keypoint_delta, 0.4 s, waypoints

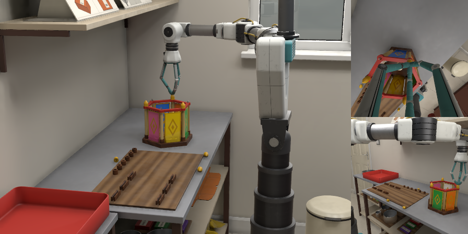R -21 585 2549, 0 100 0, 99 0 -12, 0, tips 0 -3 199, 4 2 198, -3 3 198. Base. Camera 793, 0 27 96, 100 1 0

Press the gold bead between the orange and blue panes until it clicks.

R501502502500500499500500499t500502498i496498498m503497498 B500500500
